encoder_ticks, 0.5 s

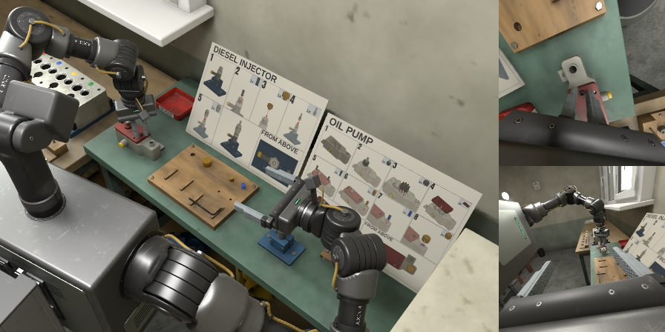R joints 15 48 19 131 -66 38 -108, 381 -235 295, 11 99 -7, 99 -11 2, 110. L joints 109 25 -132 90 -55 17 -161, 576 264 75, 0 0 -100, -70 72 0, 18. Torso joints 748. Camera -276 -589 1191, 59 33 -74, 48 -88 -1
2215,2593,2265,3536,1296,2476,820,110,3283,2329,540,3075,1419,2237,211,18,748

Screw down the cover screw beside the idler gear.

2215,2593,2264,3536,1296,2475,820,110,3274,2335,559,3074,1402,2229,305,13,748
